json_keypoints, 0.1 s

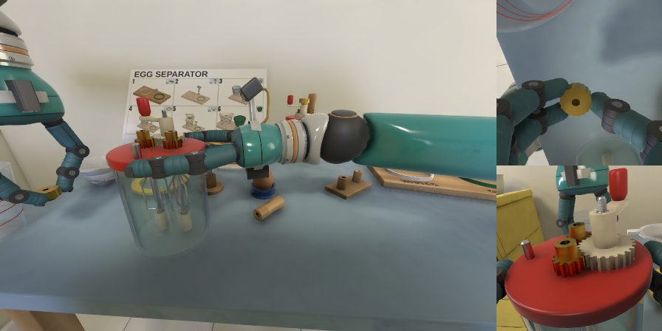R 424 72 125, -1 100 -7, 100 0 -10, 105, tips 0 -63 146, 12 60 147, -12 57 147. L 436 240 79, -2 1 -100, 91 -42 -2, 15, tips 0 16 145, 12 -17 146, -12 -16 146. Base. Head -6 22. Camera 195 -10 199, 92 -10 -38, -11 -99 0
{"right": {"points": [425.0, -47.7, 133.2, 362.0, 72.1, 131.4, 486.4, 72.1, 119.1], "thumb": [0.0, -63.4, 146.2], "index": [11.5, 59.9, 146.7], "middle": [-11.5, 57.4, 146.8]}, "left": {"points": [438.9, 239.5, 198.5, 452.1, 232.8, 78.2, 420.0, 247.5, 79.0], "thumb": [0.0, 16.1, 144.9], "index": [11.5, -16.8, 146.4], "middle": [-11.5, -15.8, 146.0]}, "base": [0.0, 0.0, 0.000], "head": [-0.106, 0.388]}

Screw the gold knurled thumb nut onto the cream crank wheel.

{"right": {"points": [424.9, -47.7, 133.3, 369.3, 72.0, 130.8, 479.0, 72.0, 119.8], "thumb": [0.0, -48.8, 148.0], "index": [11.5, 47.8, 147.9], "middle": [-11.5, 47.5, 147.5]}, "left": {"points": [441.2, 214.1, 247.5, 447.6, 210.4, 127.3, 429.1, 219.2, 127.8], "thumb": [0.0, 4.4, 140.4], "index": [11.5, -7.0, 143.5], "middle": [-11.5, -7.2, 143.5]}, "base": [0.0, -0.1, 0.000]}
